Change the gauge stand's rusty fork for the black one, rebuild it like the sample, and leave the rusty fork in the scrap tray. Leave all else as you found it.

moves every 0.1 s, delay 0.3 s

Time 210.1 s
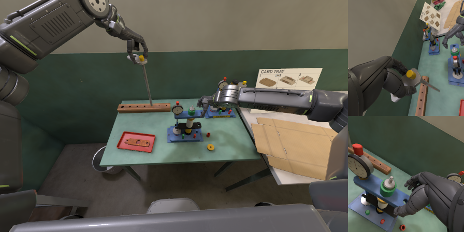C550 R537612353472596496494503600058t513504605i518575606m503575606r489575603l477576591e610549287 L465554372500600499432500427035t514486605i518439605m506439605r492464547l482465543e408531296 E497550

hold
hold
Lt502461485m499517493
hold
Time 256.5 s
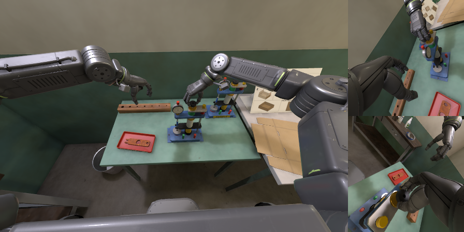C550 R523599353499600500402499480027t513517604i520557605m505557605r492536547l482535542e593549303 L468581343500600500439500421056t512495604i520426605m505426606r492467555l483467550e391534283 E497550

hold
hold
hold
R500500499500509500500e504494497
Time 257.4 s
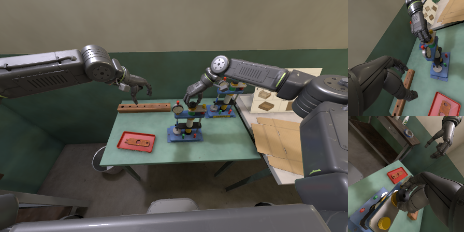C550 R523599353499600500400499492027t512517604i521557605m505557605r492536547l482535542e596546301 L468580343500600500439500421056t512495604i520426605m505426606r492467555l483467550e391534283 E497550

R501500499500555501500
R501500499500554501500
R500500499501547502500
R500500500501537501500
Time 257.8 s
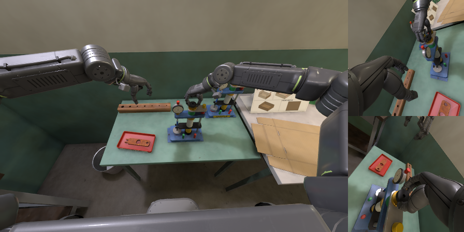C550 R523600353501600500413500550027t513517604i521557605m505557605r492536547l482535542e600536297 L468581343500600500439500421056t512495604i520426605m505426606r492467555l483467550e391534283 E497550

R501499500501523501500t504520495
Re495497503
hold
R500500499
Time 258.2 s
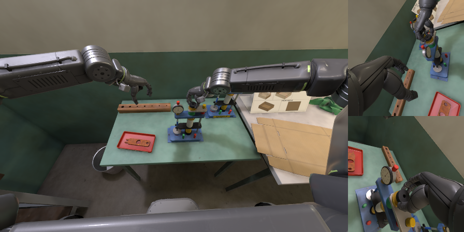C550 R523600353499600501450499586027t511517604i521557605m505557605r492536547l482535542e598532297 L468581343500600500439500421056t512495604i520426605m505426606r492467555l483467550e391534283 E497550

hold
hold
hold
hold
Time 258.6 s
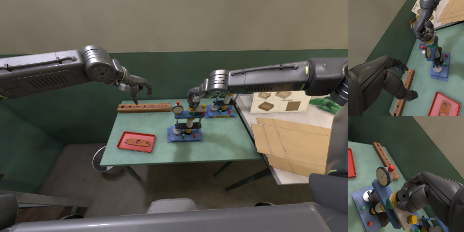C550 R523600353499600501455499589027t513517604i521557605m505556605r492536547l482535542e597531297 L468581343500600500439500421056t512495604i520426605m505426606r492467555l483467550e391534283 E497550

Rt501511498i499494499m500496498
Rt501500500i500499500m500499500
Rt500499500i500501500m500501500
Rt500499500i500502500m500501500
Rt500499500i500502500m500502500
Rt500498500i500503500m500503500
Rt500492500i500509500m500511500r500500502l500499503
Rt500494500i499508500r500499503
R500499499t500498500m501506500r500498506l501498505
Rl500500503
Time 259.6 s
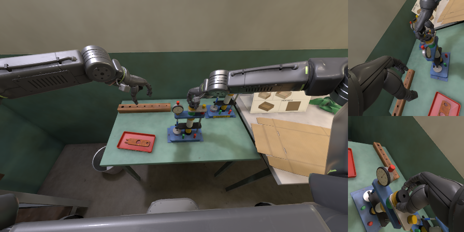C550 R524600353499600501455499589035t513513605i521561606m505560605r492536547l482535543e597531297 L468581343500600500439500421056t512495604i520426605m505426606r492467555l483467550e391534283 E497550

R499498500r500500503l500500503
R498498501499500499500r500500502
R497497503r500500502
R497498505
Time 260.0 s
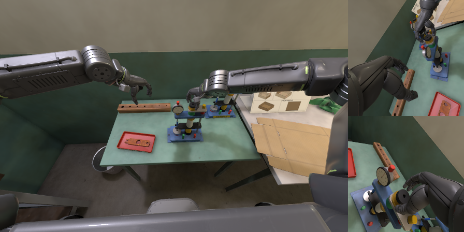C550 R523600353499600501455499589046t513510605i520568606m505569605r492534553l482534547e597531297 L468581343500600500439500421056t512495604i520426605m505426606r492467555l483467550e391534283 E497550

R493499505r500500501l501499501
R488500503
R483500504t500503500
R482499508t501506500
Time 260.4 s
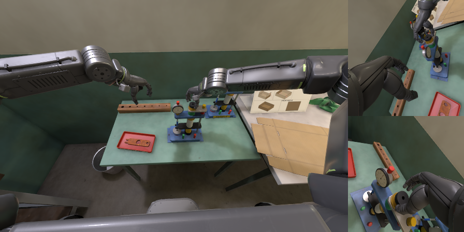C550 R523600354500600500455500589047t513509605i520568606m505568605r492534555l482534549e595531298 L468581343500600500439500421056t512495604i520426605m505426606r492467555l483467550e391534283 E497550

R486499513t502509500
R494500518t500512500
R503500519t498514500
R512500516t494513500
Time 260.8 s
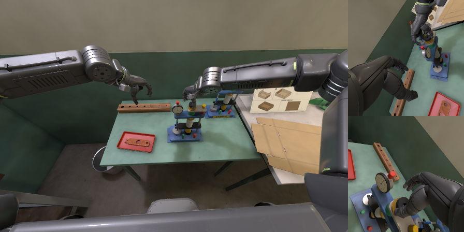C550 R517600357500600500455500589054t514501604i520568606m505568605r492534555l482533550e590531302 L467581343500600500439500421056t512495604i520426605m505426606r492467555l483467550e391534283 E497550

R519500509t491510499
R522500501t489504499e511499493
R520500492t490498500
R515500485t493492501
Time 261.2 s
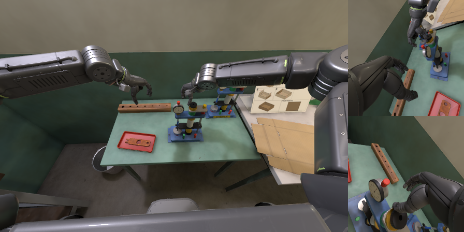C550 R519600362500600500455500589037t518519604i520568606m505568605r492534555l482533550e590532302 L468581343500600500439500421056t512495604i520426605m505426606r492467555l483467550e392534283 E497550

R506500480t496489501
R498500479t500487501
R490500483t504487501
R483500488t508490501
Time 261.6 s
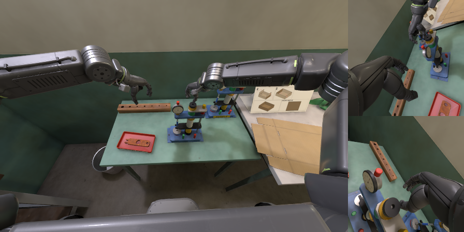C550 R524600360500600500455500589034t507521603i520568606m505568605r492534555l482533550e594531298 L468581343500600500439500421056t512495604i520426605m505426606r492467555l483467550e391534282 E497550

R480500496t511494501
R480500505t512500501
R486500513t510505501
R493500518t506508501
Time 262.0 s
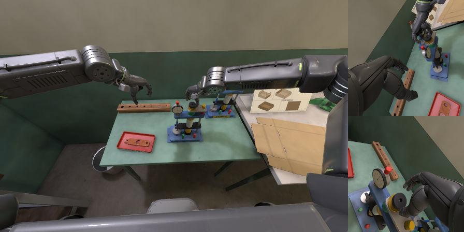C550 R520600355500600500455500589054t506502604i520568606m505568605r492534555l482533550e592531300 L467581343500600500439500421056t512495604i520426605m505426606r492467555l483467550e390534283 E497550

R503500518t501510500
R511500515t497512500e500500500
R518500509t495511500
R522500501t489509500
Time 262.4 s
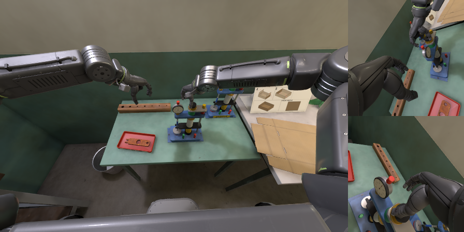C550 R517600360500600500455500589054t521502604i520568606m505568605r492534555l482533550e589532303 L468581344500600500439500421056t512495604i520426605m505426606r492467555l483467550e391534283 E497550

R521501494t487502501
R517501485t486495501
R509501480t488488501
R500501478t491482502
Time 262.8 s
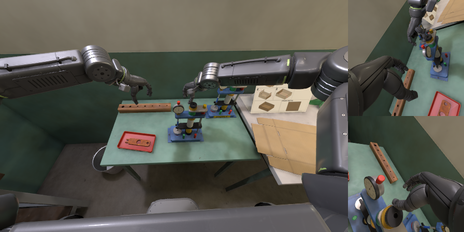C550 R521600362500600500455500589034t522522603i520568606m506568605r492534555l482533550e593531300 L468581343500600500439500421056t512495604i520426605m505426606r492467555l483467550e392534283 E497550

R491501481t498478502
R483500486t504481501
R480500496t509488501
R481500505t511494501
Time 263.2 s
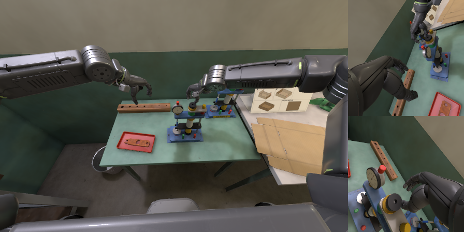C551 R523600357500600500455500589038t502517603i520568606m505568605r492534555l482533550e594531298 L467581343500600500439500421056t512495604i520426605m505426606r492467555l483467550e390534282 E497550

R486500513t511501501
R494500517t509507501e486500508
R502500518t504510500
R511500516t498513500
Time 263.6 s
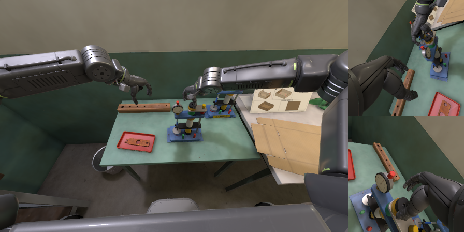C550 R518600357500600500455500589059t510497604i520568606m505568605r492534555l482533550e590531302 L468581343500600500439500421056t512495604i520426605m505426606r492467555l483467550e391534283 E497550

R518501510t493513500
R522501502t488511500
R522501494t484506501
R519501486t485497501
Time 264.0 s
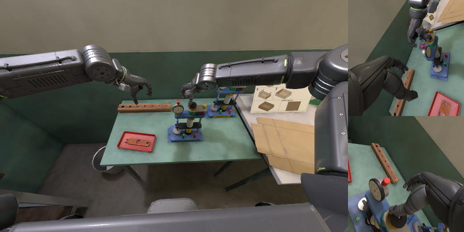C550 R518600362500600500455500589050t527506604i520568606m505568605r492534555l482533550e590531302 L468581344500600500439500421056t512495604i520426605m505426606r492467555l483467550e392534283 E497550

R510502480t486489502
R500502477t491482502
R495502477t497478502
R497501479t504481501e504498497
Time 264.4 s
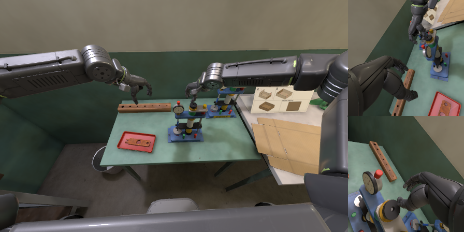C551 R524600360500600500455500589029t512527602i520568606m505568605r492534555l482533550e595531298 L468581343500600499439500421056t512495604i520426605m505426606r492467555l483467550e391534282 E497550

R500501484t508488501
R503500491t507498501
Rt505505501
Rt503507500
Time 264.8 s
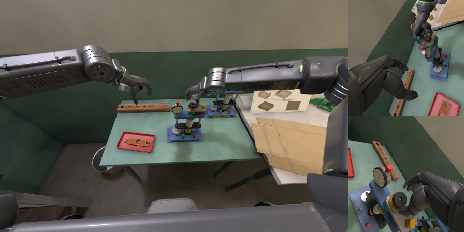C550 R523600354500600500455500589051t506505604i520568606m506568605r492534555l482533550e596531298 L468581343500600500439500421056t512495604i520426605m505426606r492467555l483467550e391534283 E497550

hold
hold
hold
hold
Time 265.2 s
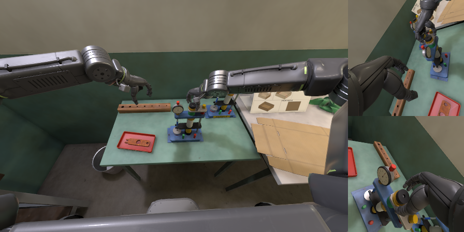C550 R524601353500600500455500589047t512509604i520568606m505568605r492534555l482533550e597531297 L467581343500600500439500421056t512495604i520426605m505426606r492467555l483467550e391534283 E497550

R499499501
R498499503
R496499505
R495499506
R490500505
R485500504
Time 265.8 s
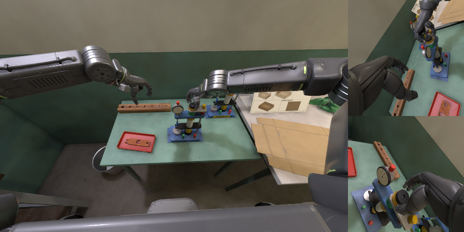C550 R523601353500600500455500589046t512510604i520568606m505568605r492534555l482533550e596531298 L468581343500600500439500421056t512495604i520426605m505426606r492467555l483467550e391534283 E497550

R482500506t501504501
R483500511t503508501
R490500517t503512501
R498500519t501515500
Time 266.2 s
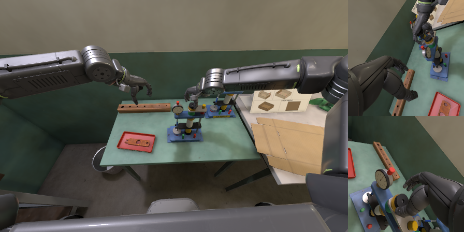C550 R520601355500600500455500589053t510503604i520568606m505568605r492534555l482533550e592532301 L467581343500600500439500421056t512495604i520426605m505426606r492467555l483467550e390534283 E497550

R509500518t496516500e498500501
R516500514t492512499
R516500513t490506499
R513500512t492499500
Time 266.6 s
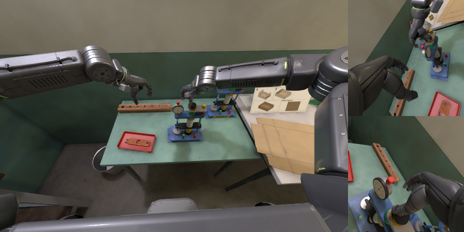C550 R517601361500600500455500589047t521509605i520568606m506568605r492534555l482533550e589532303 L468581344500600500439500421056t512495604i520426605m505426606r492467555l483467550e392534283 E497550

R515500504t497495500
R520499493t501493501
R520499479t502493501
R514499471
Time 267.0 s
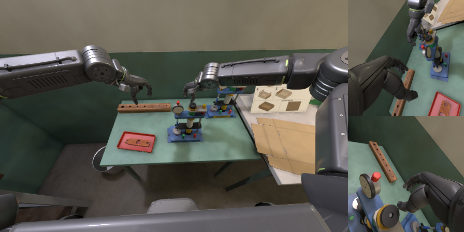C550 R521601365500600500455500589039t511517604i520568606m506568605r492534555l482533550e590532302 L467581343500600500439500421056t512495604i520426605m505426606r492467555l483467550e391534283 E497550

R501500467t501498500e511497491
R490501470e502496497
R488501479
hold
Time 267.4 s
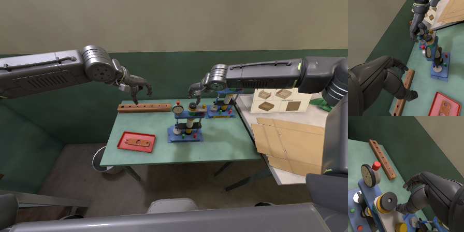C550 R527601359500600501455500589045t512510605i520568606m505568605r492534555l482533550e597532297 L468581343500600500439500421056t512495604i520426605m505426606r492467555l483467550e391534283 E497550

hold
hold
hold
R500499499500489500500
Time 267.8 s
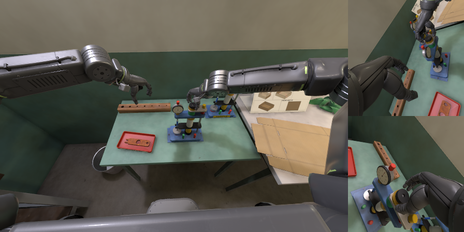C550 R524601353500600500455500589046t513510605i520568606m505568605r492534555l482533550e597531297 L468581343500600500439500421056t512495604i520426605m505426606r492467555l483467550e391534283 E497550

R500500498500477500500
R500500499499462500500
R500500499500453500500e509524500
R500499500500445500500
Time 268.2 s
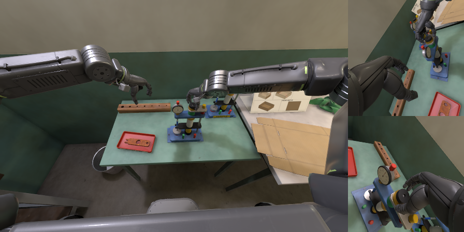C550 R524601353500600500450500586046t513510605i520568606m506568605r492534555l482533550e597531296 L468581343500600500439500421056t512495604i520426605m505426606r492467555l483467550e391534283 E497550

R501499500501439501500
R500499499500435501500
R499499498500433502500
R498499498500439502500
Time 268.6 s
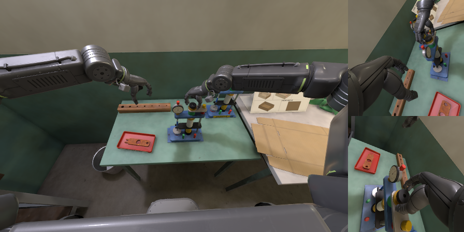C550 R524601353502600499412502548046t513510605i520568606m506568605r492534555l482533550e599541297 L468581343500600500439500421056t512495604i520426605m505426606r492467555l483467550e391534283 E497550

R498499498500450501500e464512522
R499499498500466500500
R500499498500482500500
hold
